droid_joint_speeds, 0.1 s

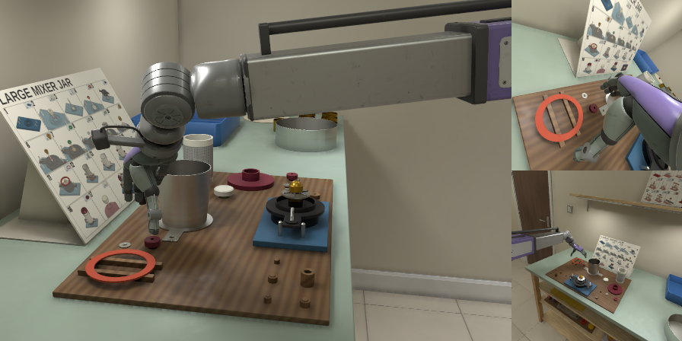R joints -26 83 255 -36 -70 75, 801 258 99, 0 0 -100, 76 -65 0, 93, tips 15 -20 116, 21 114 112, 4 116 117, -12 117 112, -29 112 91. Torso joints 694. Base. Camera 344 881 406, 37 -88 -30, -92 -40 2

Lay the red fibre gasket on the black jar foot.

[-0.07, -0.16, 0.105, 0.00, 0.22, -0.06, 0.00, 0.000, 0.000, 0.000, 0.000, 0.000, 0.000, 0.000, 0.000, 0.000, 0.000, 0.000, 0.000, 0.000, 0.000, 0.000, 0.000, 0.000, 0.000, 0.00]
